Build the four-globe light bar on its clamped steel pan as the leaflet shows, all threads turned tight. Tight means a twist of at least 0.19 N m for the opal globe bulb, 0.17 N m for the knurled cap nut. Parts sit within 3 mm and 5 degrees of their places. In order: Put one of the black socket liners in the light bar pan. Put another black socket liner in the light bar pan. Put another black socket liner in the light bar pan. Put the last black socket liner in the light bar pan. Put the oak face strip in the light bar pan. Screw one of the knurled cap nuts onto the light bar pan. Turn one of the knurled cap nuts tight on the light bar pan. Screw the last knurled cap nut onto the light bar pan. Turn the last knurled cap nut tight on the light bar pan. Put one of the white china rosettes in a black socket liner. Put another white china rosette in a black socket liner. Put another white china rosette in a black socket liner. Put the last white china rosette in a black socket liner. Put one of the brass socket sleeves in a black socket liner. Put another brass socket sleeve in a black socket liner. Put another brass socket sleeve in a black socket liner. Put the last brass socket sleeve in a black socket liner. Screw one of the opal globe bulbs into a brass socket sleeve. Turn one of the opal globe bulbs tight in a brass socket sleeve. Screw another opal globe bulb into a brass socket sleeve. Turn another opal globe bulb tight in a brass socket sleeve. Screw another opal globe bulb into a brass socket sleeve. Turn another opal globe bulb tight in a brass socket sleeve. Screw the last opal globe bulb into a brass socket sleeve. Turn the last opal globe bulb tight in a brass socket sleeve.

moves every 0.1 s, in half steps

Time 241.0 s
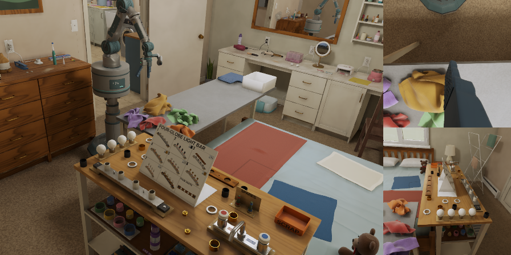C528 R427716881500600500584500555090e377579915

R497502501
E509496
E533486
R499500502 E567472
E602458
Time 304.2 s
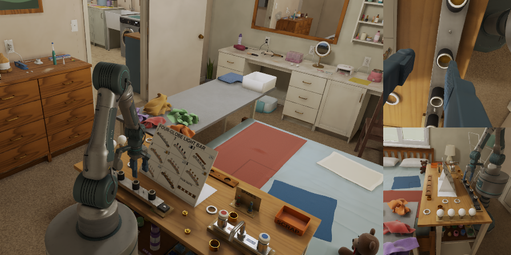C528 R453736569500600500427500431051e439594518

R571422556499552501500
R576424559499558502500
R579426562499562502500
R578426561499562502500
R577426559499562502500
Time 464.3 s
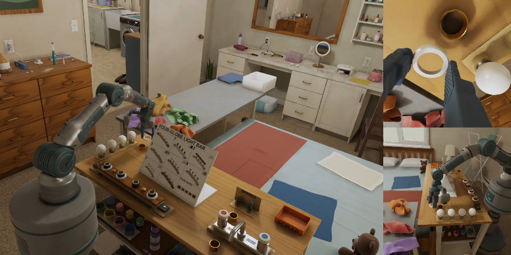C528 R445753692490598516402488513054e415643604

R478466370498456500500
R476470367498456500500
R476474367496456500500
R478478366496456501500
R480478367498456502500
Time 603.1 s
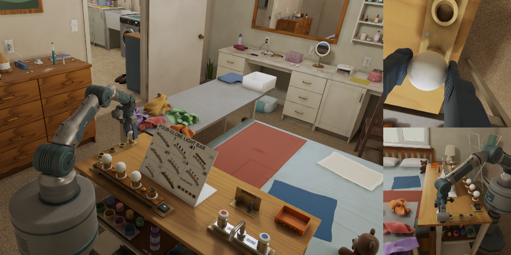C528 R420755698500600500422500563053e398652614

R503440485501494502500
R506452469500488500500
R513462442500478500500
R519466414500466500500
R526470388500456500500
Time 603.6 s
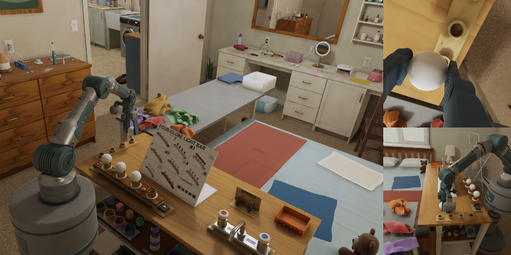C528 R422744690500600500415500553053e399636606

R529472375498452501500
R529474369497450499500
R528472368497448499500
R529472368498448499500
R530474367498448500500
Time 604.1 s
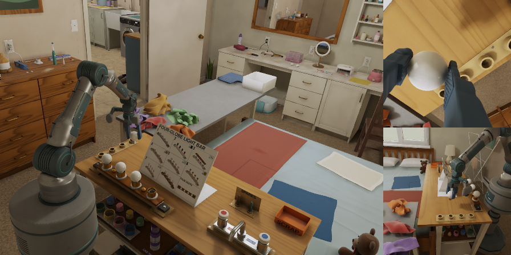C528 R429736656500600501400500508053e401613586

R532476369498448500500
R536476370498448500500
R542478372496448498500
R546480373496450499500
R550484375498450499500
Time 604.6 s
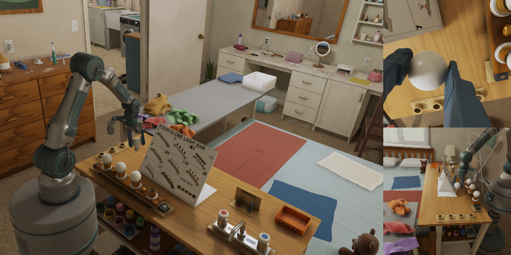C528 R437731627500600501405500467053e403600565

R552486374498450499500
R556486376498448499500
R560488377497450498500
R563490377497450498500
R562492378497450497500
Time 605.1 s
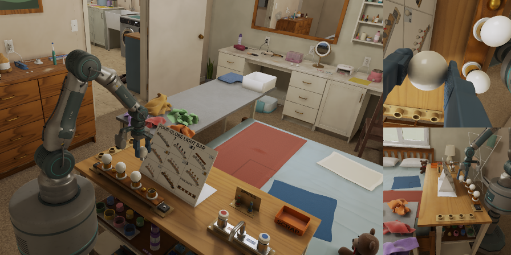C528 R451727596499600501429500430053e404594548

R564492378499450499500
R563492378498450497500
R559494377496448498500
R553496377496446497500
R547498383497448499500
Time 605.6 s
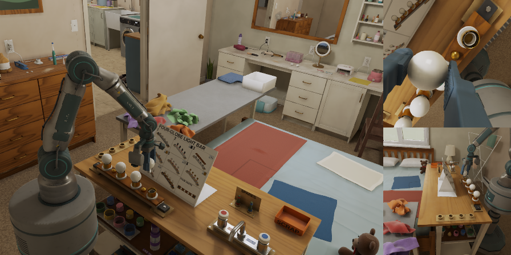C528 R467725562499600501471501404053e407592535

R542500396498454499500
R531508420498466498500
R521514445498476498500
R512512471
R504504490498496498500
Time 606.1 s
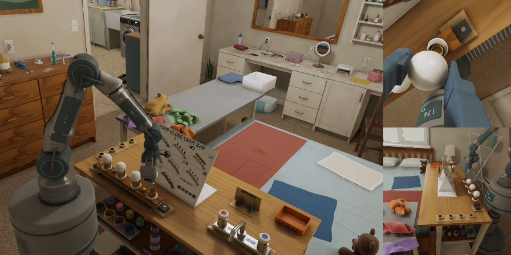C528 R473726545500600501498501400053e411592530

hold
R498500500
hold
hold
hold
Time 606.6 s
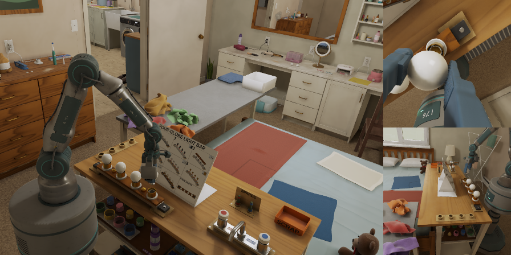C528 R474726544500600500498500400053e411592530

R496502502
hold
R496502502
hold
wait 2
R496520500
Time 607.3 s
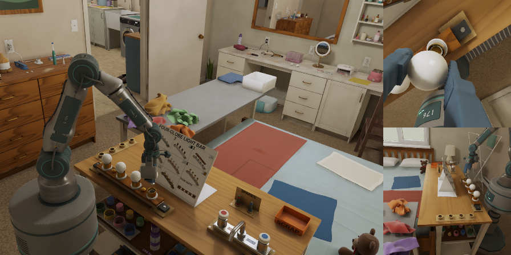C528 R474727545500600500498500400053e411592530

R496540500
R496554500
R498550500500498500500
R498536500
R498522500
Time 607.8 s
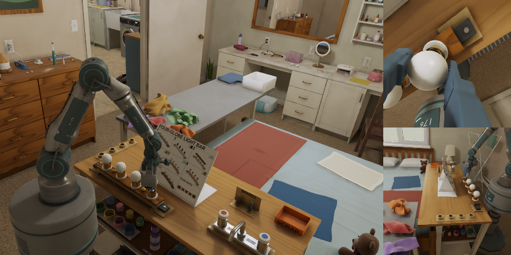C528 R473738545500600500499500400053e419596532

R498514498
R498514498
R498512500
R496512500
R496512500
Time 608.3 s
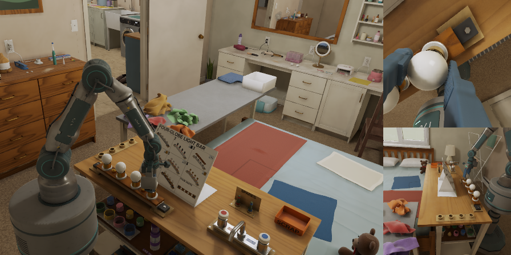C528 R473741545500600500499500400053e422597533

R498514500
R498510498
R498508500
hold
hold
R490506500500532500500
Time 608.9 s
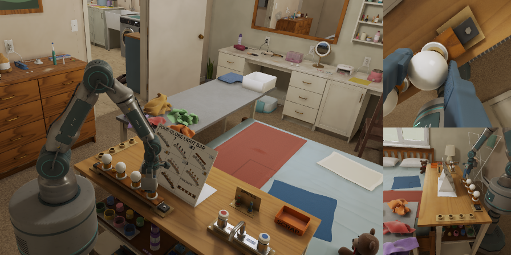C528 R474742545500600500499500400053e423598533

R482506502500568500500
R474506506500598500500
R474506512502614502500
R475506517503624501500
R479506522503626500500
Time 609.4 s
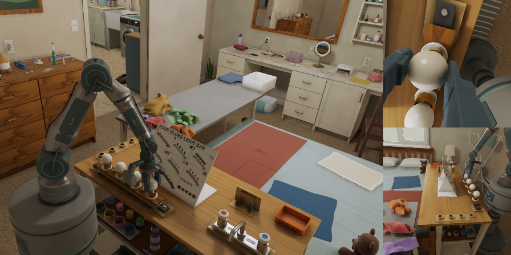C528 R469742546500600500434500425053e421597534

R484506526501624501500
R491506527502624501500
R497506529502626501500
R503506528502626500500
R510506527504626499500
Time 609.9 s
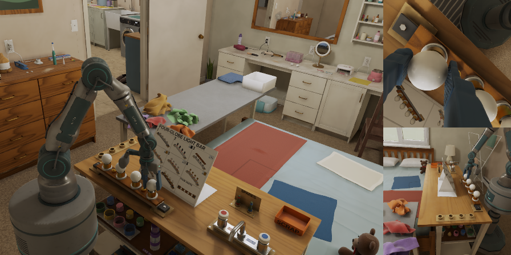C528 R467742553500600499403500524053e420597537

R515506524504624499500
R521506518502624499500
R524506513501626499500
R526506507501626498500
R529506502501626498500
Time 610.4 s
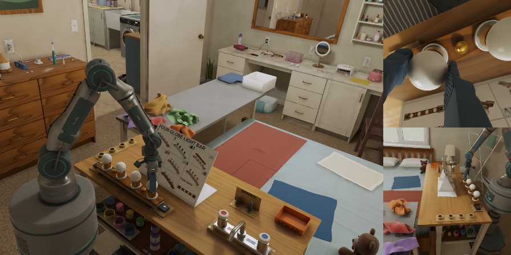C528 R472742558499600499487500599053e423599540

R527506494502626498500
R527506488502626498500
R524506482499624498500
R519506477499624498500
R514506474499626499500
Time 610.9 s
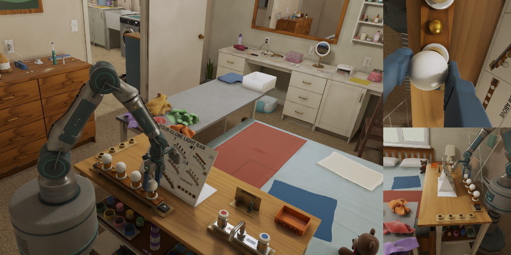C528 R479742556499600500582501557053e427601538

R509506470500626497500
R502506468499626497500
R495506469498624500500
R489506470498624500500
R485506473498622501500
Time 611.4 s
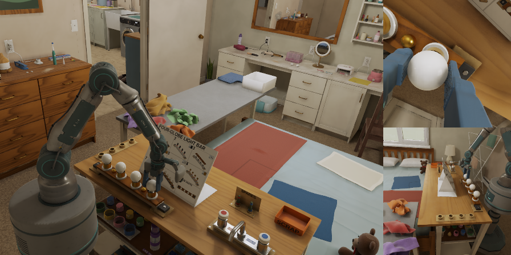C528 R479743549500600501589501454053e427601535

R482506478498608501500
R482506484498588501500
R486506491499554502500
hold
hold
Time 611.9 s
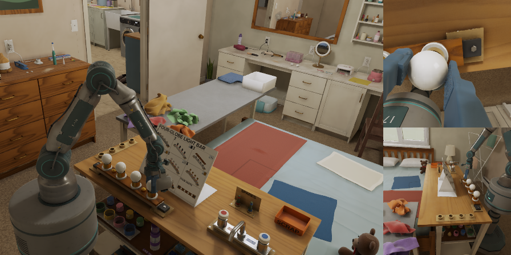C528 R477743546500600500544500410053e425600533

hold
R496506498500500500512
hold
hold
hold
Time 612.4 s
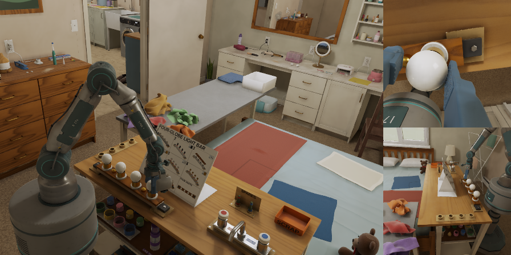C528 R476743546500600500544501410065e426600533

R502500501498482499500
R511498501498450499500
R519498508500416500500
R520500517500392500500
R513502527500380500500
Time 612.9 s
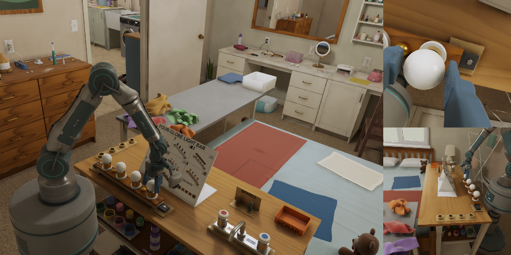C528 R480743547499600500583500444065e427601534

R507502532502376499500
R500500532502376499500
R495500531502376498500
R488500529500376498500
R480500528500376500500
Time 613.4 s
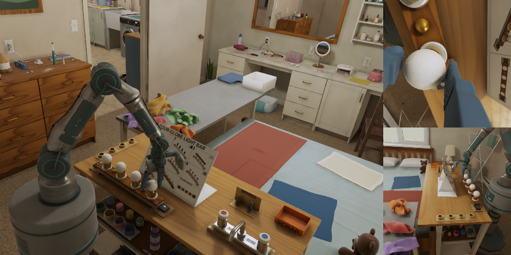C528 R480743555500600500588500547065e427602538

R474500522500376500500
R472502518500376500500
R467502509500376500500
R465502505501376502500
R465500497500376502500
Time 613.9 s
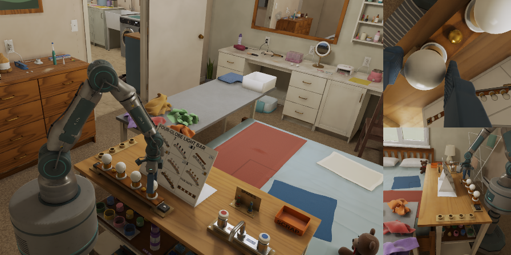C528 R474743559500600499510500600065e424600540

R468500490500376500500
R469502482500376500500
R473502478500376500500
R480502474500376500500
R485500469498376501500
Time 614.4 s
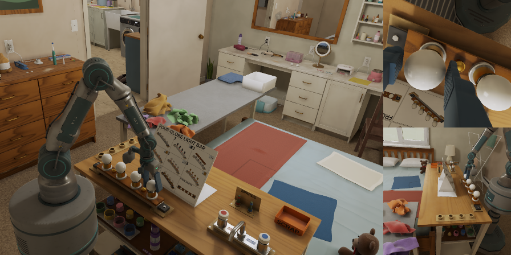C528 R467743555500600500411500545065e420598538

R493502468498376501500
R500502467498376500500
R505502468500374500500
R512500470500374500500
R518500473498376499500
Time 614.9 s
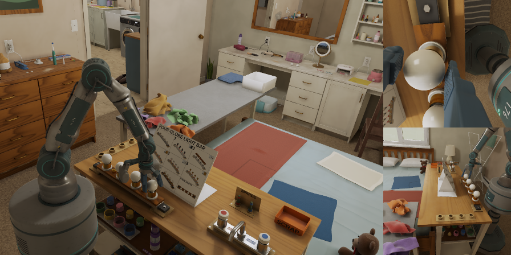C528 R467743548499600501413500451065e421597534

R524502480498376499500
R525502489499384499500
R523502496499398498500
R516500499499426498485
R508500501500462500500
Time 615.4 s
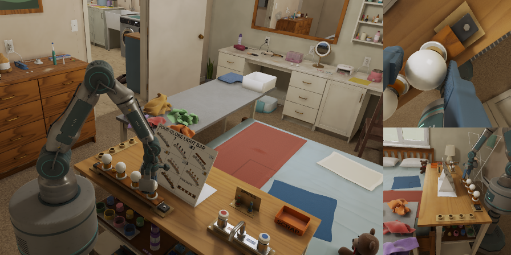C528 R473743544500600500498500400065e424599533

hold
hold
hold
hold
R492502498500520498495
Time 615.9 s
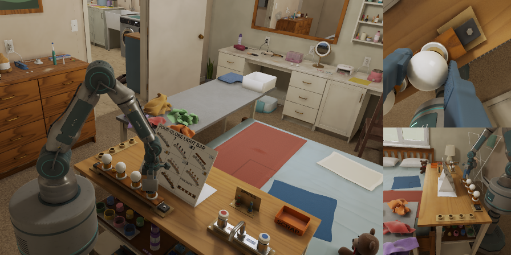C528 R474743545499600500503500400054e424599533

R484502500500552500500
R478502504500584500500
R473502509500608500500
R473502514500622500500
R476502519501624502500
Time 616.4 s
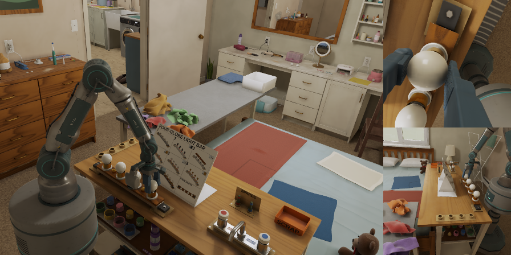C528 R469743546501600499435500424054e422598534

R481502524503624503500
R487502528504624501500
R494502528502624501500
R500502529502624500500
R506502528502624500500
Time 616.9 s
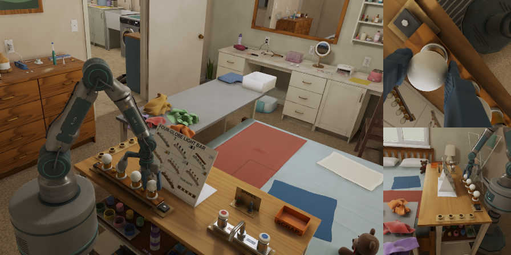C528 R467743553500600499403500523054e421598537

R512502526502624500500
R517502523502624499500
R524502517503624498500
R525502510503624497500
R527502505501624498500
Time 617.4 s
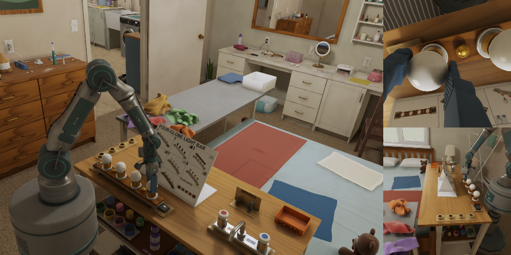C528 R471744558499600500475500597054e424600540

R527502499501624498500
R528502491500624498500
R526502485500624498500
R522502480499624498500
R517502476499624498500
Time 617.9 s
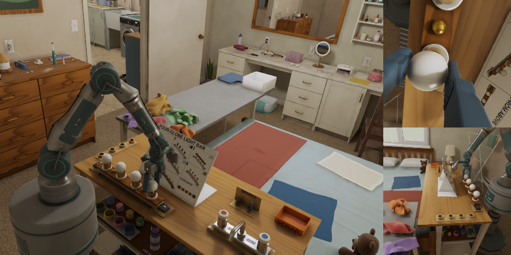C528 R478744556499600500575501566054e427602539

R511502472499622499500
R505502471498622499500
R499502468498624499500
R492502469498624500500
R486502472498624500500
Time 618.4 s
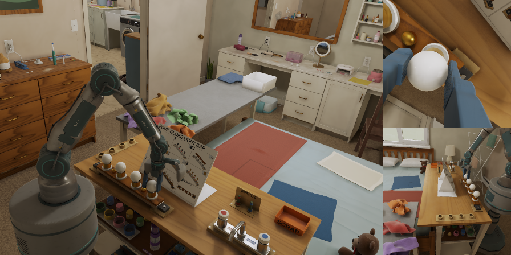C528 R480744550499600501597501475054e428601535

R482502475498616501500
R481502481498602501500
R485502487499572501500
R490502493499536502500
hold
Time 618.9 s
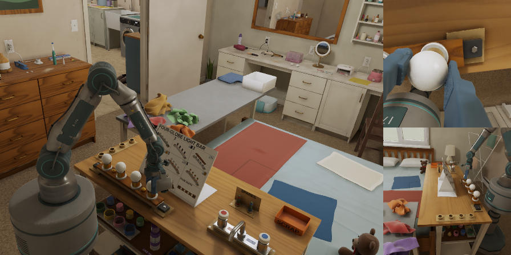C528 R476744546500600500544500410054e426600534

hold
hold
R496502498500498500512
hold
hold
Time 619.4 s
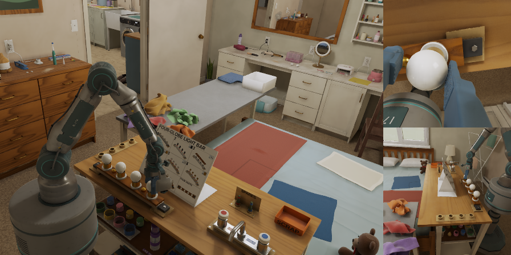C528 R476744545499600500544501410066e426600533

hold
R502500501498486499500
R509500500500462500500
R515500506500432500500
R517502514501408498500
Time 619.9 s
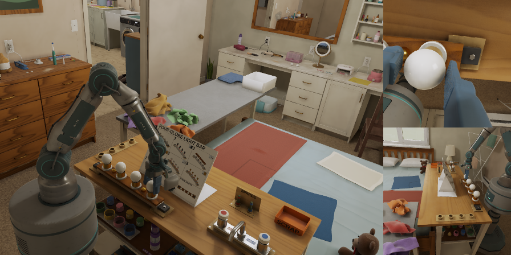C528 R479744546499600500571500429066e427601534

R515502523501392498500
R510502525500388500500
R506500528499386498500
R499500530499386498500
R493500529502388500500
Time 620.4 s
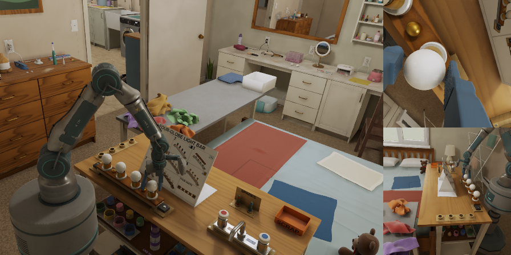C528 R481744553500600499598500520066e429602537

R487500527502388500500
R482500524500386500500
R477500522500386500500
R472502518500388500500
R470502511502388499500
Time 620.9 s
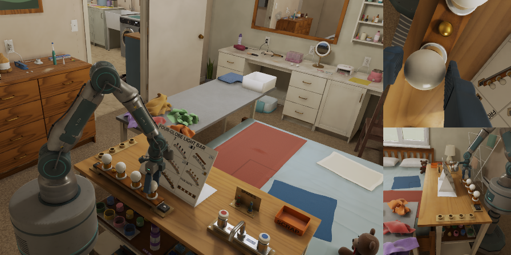C528 R477744558500600499546501589066e426601540

R469500505502386499500
R469500500500386500500
R470502494500388502500
R471502488500388502500
R474500483500386500500
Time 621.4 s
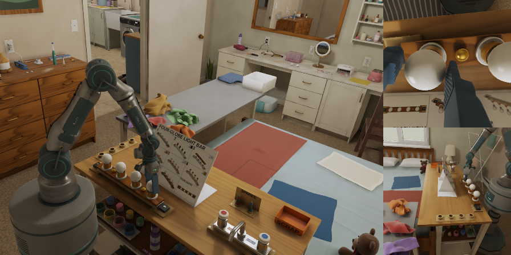C528 R469744558500600500442500581066e423599540

R475500479500386500500
R480502474500386500500
R485502471500388500500
R492502470499386498500
R498500469498386499500
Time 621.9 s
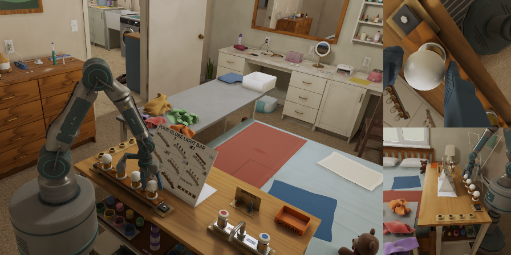C528 R466744551500600501400500495066e421597536

R505502474498396500500
R509500481498416500500
R508502488498444499485
R503502495498472499500
hold
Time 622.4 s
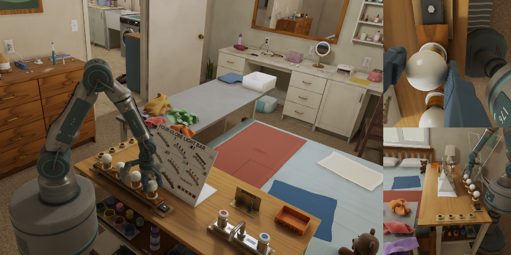C528 R468744548500600500417500445055e422598535

hold
hold
hold
R494500501500516500495
R493500507502540501500
R492500514502568501500
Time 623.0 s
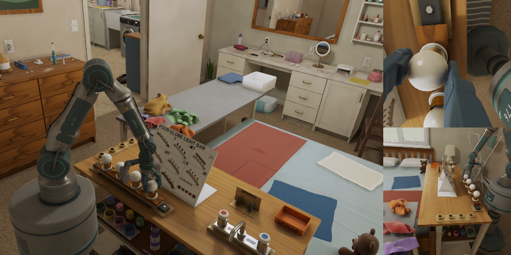C528 R467744548500600500411500454054e422598535

R492500520502594501500
R496502524500610500500
R500502526502616500500
R507502526502614500500
R512500524502614500500
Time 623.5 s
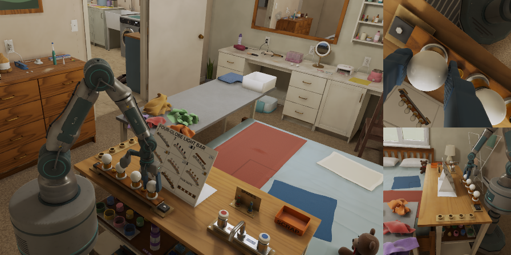C528 R467744554500600499406500534054e422598538

R516502519502614499500
R519502516503616498500
R522502512503616497500
R524502507501616498500
R525502500503614499500
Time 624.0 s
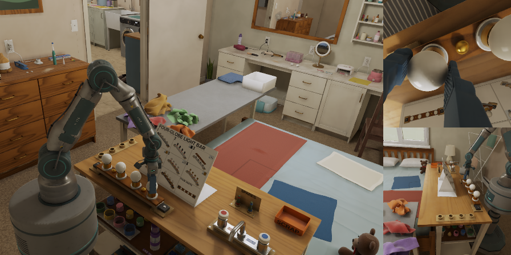C528 R472744558499600499488500599054e425600540

R525500495502614498500
R523502490500614498500
R523500485499614498500
R519500481501614497500
R514502476500614497500
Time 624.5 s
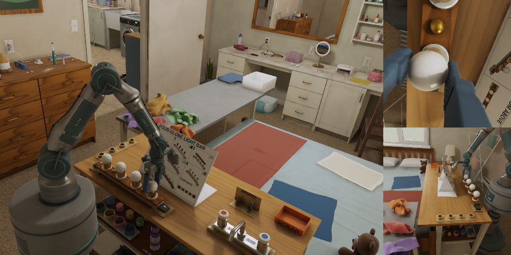C528 R478744556499600500578501563054e428602539

R509502474498614499500
R503502472498614499500
R498500470498614499500
R494500471498614500500
R491500475498604500500
